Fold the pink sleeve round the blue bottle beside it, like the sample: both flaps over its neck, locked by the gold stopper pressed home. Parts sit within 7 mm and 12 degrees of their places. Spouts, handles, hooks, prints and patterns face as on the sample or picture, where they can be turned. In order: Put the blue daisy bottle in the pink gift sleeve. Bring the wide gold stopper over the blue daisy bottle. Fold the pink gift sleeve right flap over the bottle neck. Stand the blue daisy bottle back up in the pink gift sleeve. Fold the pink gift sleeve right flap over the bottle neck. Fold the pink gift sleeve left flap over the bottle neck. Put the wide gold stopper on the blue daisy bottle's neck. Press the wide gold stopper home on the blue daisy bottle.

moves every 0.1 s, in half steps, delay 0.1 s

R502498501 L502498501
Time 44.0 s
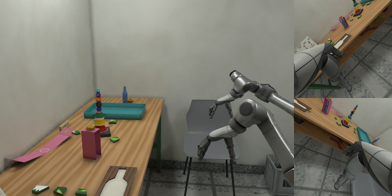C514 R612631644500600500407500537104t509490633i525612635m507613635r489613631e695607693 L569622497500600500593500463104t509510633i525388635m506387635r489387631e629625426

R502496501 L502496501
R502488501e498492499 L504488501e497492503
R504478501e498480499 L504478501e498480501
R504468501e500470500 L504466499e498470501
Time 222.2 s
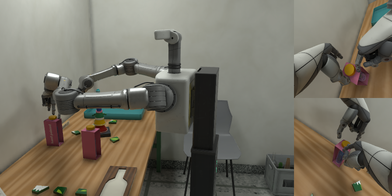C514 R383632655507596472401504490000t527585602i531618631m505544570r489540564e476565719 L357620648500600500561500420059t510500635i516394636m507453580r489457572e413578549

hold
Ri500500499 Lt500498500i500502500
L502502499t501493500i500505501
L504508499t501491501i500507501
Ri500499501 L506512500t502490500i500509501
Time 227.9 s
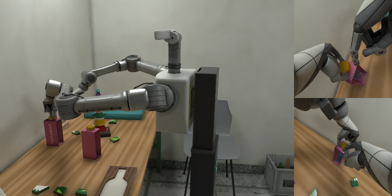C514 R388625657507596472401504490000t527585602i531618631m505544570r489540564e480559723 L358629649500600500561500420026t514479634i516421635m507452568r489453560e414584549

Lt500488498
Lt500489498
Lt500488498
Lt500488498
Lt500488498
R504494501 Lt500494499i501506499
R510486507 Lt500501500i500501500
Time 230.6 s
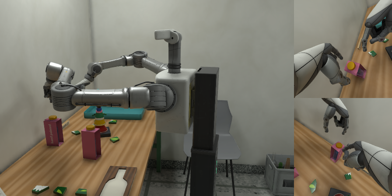C514 R396612666507596472401504490000t527585602i531618631m505544570r489540564e491554730 L364605640500600500561500420048t511493634i516405635m507453580r489457571e413571538

hold
hold
hold
hold
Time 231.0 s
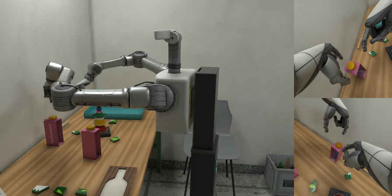C514 R396612666507596472401504490000t527585602i531618631m505544570r489540564e491554730 L364605640500600500561500420048t511493634i516405635m507453580r489457571e413571538

hold
hold
hold
hold
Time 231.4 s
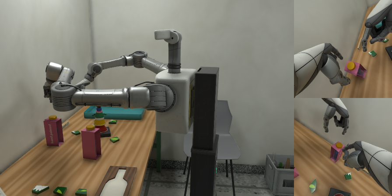C514 R396612666507596472401504490000t527585602i531618631m505544570r489540564e491554730 L364605640500600500561500420048t511493634i516405635m507453580r489457571e413571538

done
